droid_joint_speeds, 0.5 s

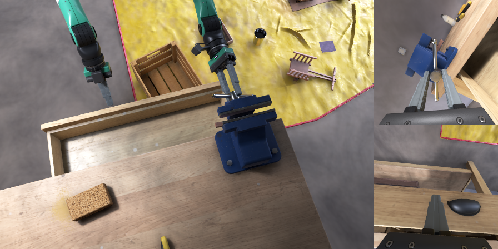R joints -11 -40 120 -8 -47 15, 196 -187 52, 56 0 -83, 0 100 0, 0. L joints -1 -29 104 3 15 121, 344 200 205, 100 0 0, 0 -56 -83, 29. Torso joints 384. Base. Camera 663 -9 1010, -31 6 -95, 25 97 -2

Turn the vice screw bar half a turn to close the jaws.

[-0.01, 0.00, 0.00, 0.00, 0.00, 0.01, 1.00, 0.01, 0.00, -0.02, -0.05, 0.03, 0.70, 1.00, 0.000, 0.000, 0.000, 0.000]
